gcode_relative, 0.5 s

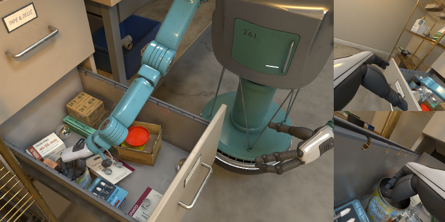R 748 -372 518, 33 -8 -94, 46 -85 23, 0, tips 15 39 124, 16 57 125, 7 45 63. L 534 131 792, 5 -91 -41, -100 -6 2, 96, tips 15 12 123, 21 -106 124, 4 -106 125. Camera 1003 133 1335, -59 -35 -73, -51 86 0

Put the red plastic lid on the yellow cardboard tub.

T1 G91 G1 X-0.9 Y-0.4 Z2.0 A0.0 B0.0 C0.0 S6.0
T1 M100 (thumb) -0.2 -8.0 0.1
T1 M100 (index) -0.9 3.5 -0.1
T1 M100 (middle) 0.1 -1.3 9.9
